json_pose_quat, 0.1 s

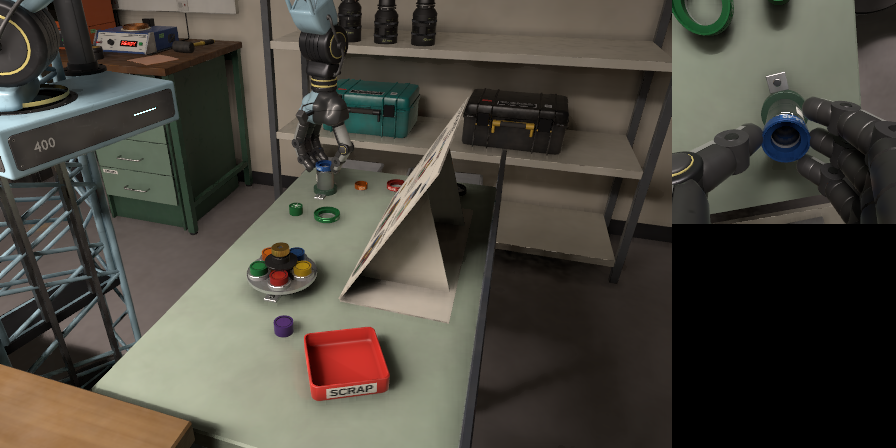R 361 499 82, -1 0 -100, -100 9 1, 40, tips 0 -31 176, 30 24 177, 0 32 178, -30 24 177. Camera 960 -489 553, -44 76 -49, 87 50 -1
{"arm": {"position": [0.361, 0.499, 0.082], "rotation": [0.003, 0.674, -0.738, -0.002], "gripper": 0.040, "thumb": [0.000, -0.031, 0.176], "index": [0.030, 0.024, 0.177], "middle": [0.000, 0.032, 0.178], "ring": [-0.030, 0.024, 0.177]}}

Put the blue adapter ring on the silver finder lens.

{"arm": {"position": [0.360, 0.499, 0.080], "rotation": [0.004, 0.491, -0.871, 0.002], "gripper": 0.025, "thumb": [0.000, -0.024, 0.175], "middle": [0.000, 0.022, 0.177]}}
